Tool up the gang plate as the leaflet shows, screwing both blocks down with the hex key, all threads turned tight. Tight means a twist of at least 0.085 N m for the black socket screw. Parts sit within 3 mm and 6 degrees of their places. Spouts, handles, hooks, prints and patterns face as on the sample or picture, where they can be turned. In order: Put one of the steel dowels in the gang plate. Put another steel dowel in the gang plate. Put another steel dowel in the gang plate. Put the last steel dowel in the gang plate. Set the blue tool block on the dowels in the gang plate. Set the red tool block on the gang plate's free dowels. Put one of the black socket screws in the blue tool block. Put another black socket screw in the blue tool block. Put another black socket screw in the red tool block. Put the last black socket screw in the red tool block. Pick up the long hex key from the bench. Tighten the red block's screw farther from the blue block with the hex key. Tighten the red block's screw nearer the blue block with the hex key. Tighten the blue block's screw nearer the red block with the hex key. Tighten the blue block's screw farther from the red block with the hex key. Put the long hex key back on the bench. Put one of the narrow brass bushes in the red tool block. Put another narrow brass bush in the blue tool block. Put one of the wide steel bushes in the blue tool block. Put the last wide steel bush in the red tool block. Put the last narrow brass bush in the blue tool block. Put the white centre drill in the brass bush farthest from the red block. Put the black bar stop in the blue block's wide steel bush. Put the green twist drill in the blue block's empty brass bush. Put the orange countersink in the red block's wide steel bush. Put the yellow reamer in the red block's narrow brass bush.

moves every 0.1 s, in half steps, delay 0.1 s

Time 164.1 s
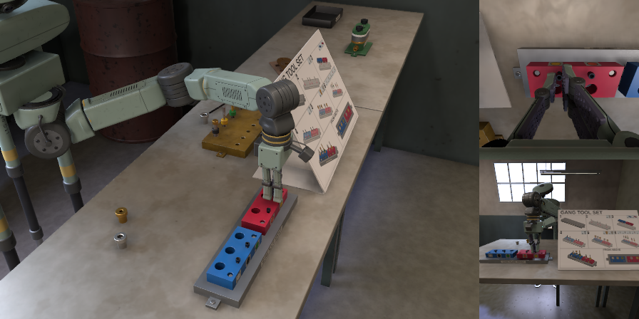C534 R517674472500600500458500409008e458635537

hold
hold
R499502502
R500500500502500501511
hold
R500498500500500500500
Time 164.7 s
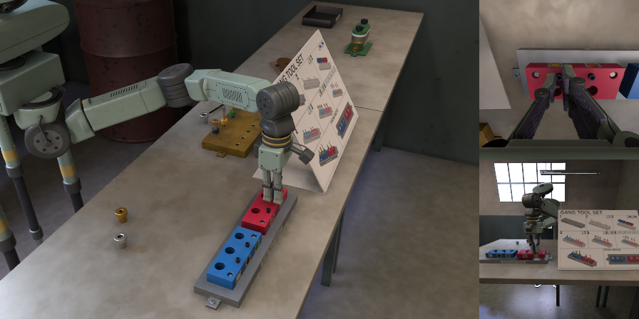C534 R517675471500600500458500409011e458635537

R499498502
hold
hold
hold
R499482502
R493464508500502500504
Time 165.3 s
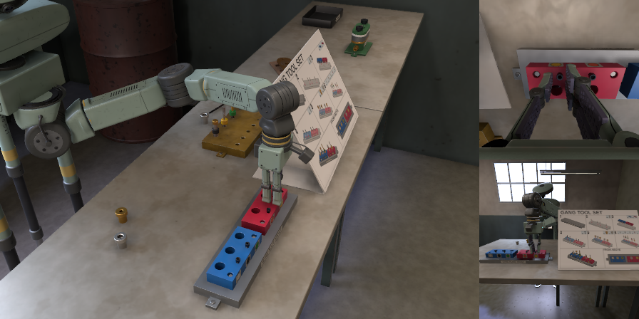C534 R517675472500600500459500409019e458635537

R474452531500508500500
R453454557500518500500
R437460577500526500500e460474590
R431468583500528500500e450470594
R427474588499532502500e443478596
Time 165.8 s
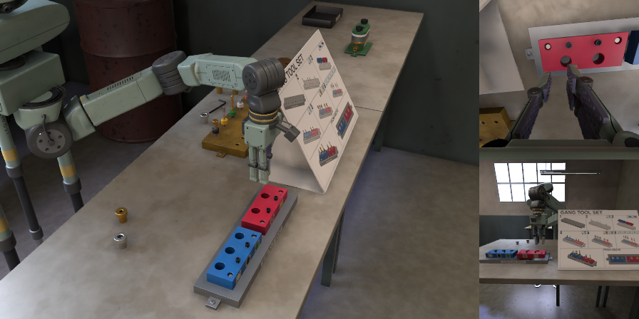C534 R507664484501600500446500416023e450628554

R426478590501534503500
R432480592501536503500
R437482596501540503500e429486582
R445486603501542503500e424490578
R453488604499540502500e420490571
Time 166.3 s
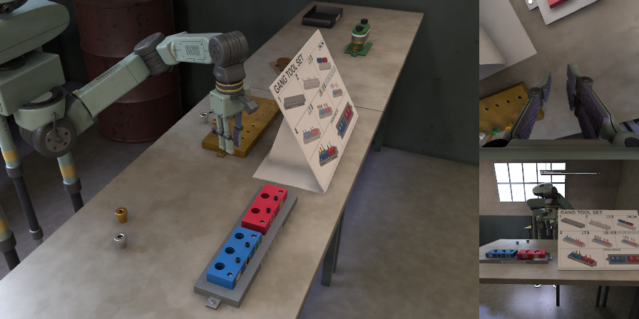C534 R489658509501600500422501438023e432625577

R464494608499542502500e421496563
R472496611501544503500e426504556
R480498616501544503500e427500548
R490500614502544501500e435500538
R495504616502544501500e435496531
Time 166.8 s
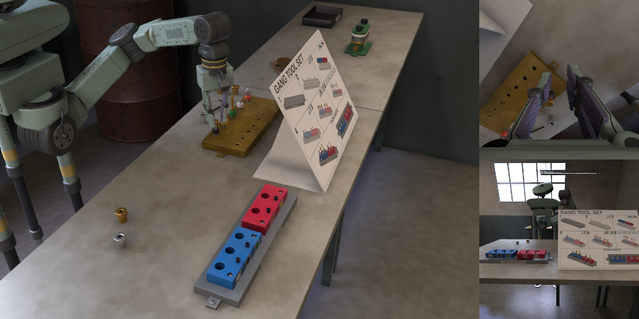C534 R482657535500600499405500468023e416625589

R497506616500544500500e445504527
R498504614500542500500e452500521
R499504617502544501500e455500517
R500504615502542501500e467506513
R500506615502542501500e469502510
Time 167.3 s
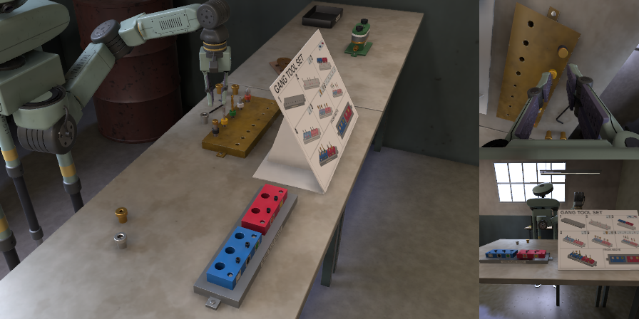C534 R481658568500600499401500511023e400626597

R501506613501540498500e472496507
R500508615503538499500e480502508
R500518615503536499500e490516509
R500532609502534501500e495522509
R501554596500530500500e491514507
